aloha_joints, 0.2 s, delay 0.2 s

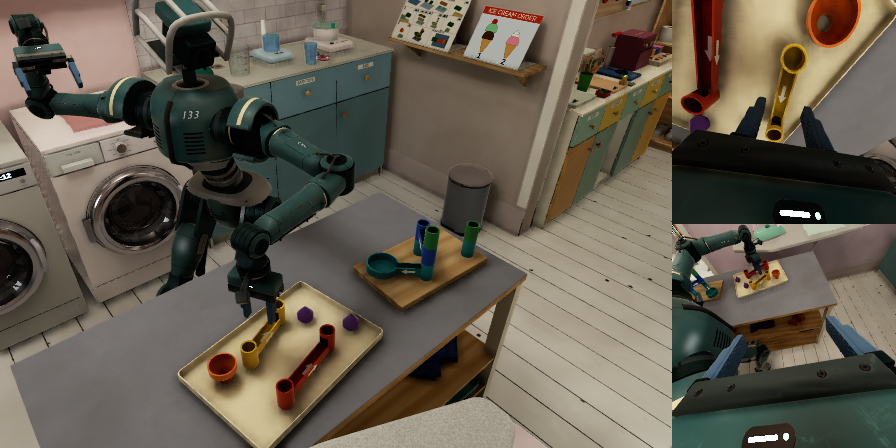R joints 58 78 11 124 -45 90 0, 266 -246 473, 41 73 -55, 89 -46 5, 110. L joints 85 71 -88 86 -91 87 19, 464 453 112, 0 0 -100, 5 -100 0, 50. Torso joints 370. Base. Camera 1092 899 889, -76 -32 -57, -39 92 1
[1.489, 1.232, -1.543, 1.509, -1.597, 1.525, 0.329, 0.45, 1.012, 1.369, 0.184, 2.158, -0.793, 1.573, 0.007, 1.00, 0.370, 0.000, 0.000, 0.000]

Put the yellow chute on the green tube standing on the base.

[1.362, 1.245, -1.578, 1.527, -1.631, 1.359, 0.340, 0.45, 1.012, 1.368, 0.185, 2.158, -0.793, 1.573, 0.007, 1.00, 0.370, 0.000, 0.000, 0.000]
